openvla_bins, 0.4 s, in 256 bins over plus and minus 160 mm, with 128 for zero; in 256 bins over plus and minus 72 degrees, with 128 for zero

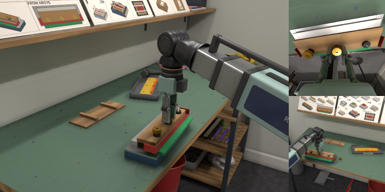R 76 62 891, -3 93 36, 54 -29 79, 26. Base. Camera 469, 3 -93 -36

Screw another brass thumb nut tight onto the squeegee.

128 128 128 131 44 96 99 128 128 128
